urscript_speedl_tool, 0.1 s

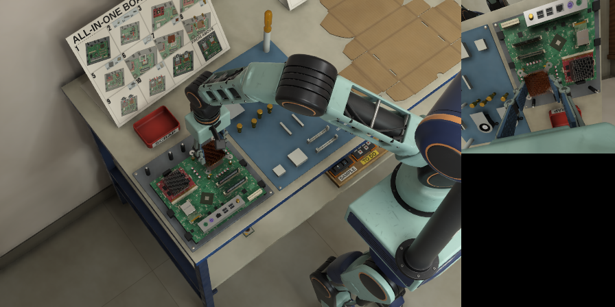R -76 1438 767, 1 100 -1, -79 0 -61, 53. Base. Camera 1521, -2 88 47, 100 2 0

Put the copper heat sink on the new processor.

speedl(in_tool([-0.002, 0.004, 0.020, 0.00, 0.00, 0.00]), a=5)
rq_move(172)
set_base([0.000, 0.000, 0.00])
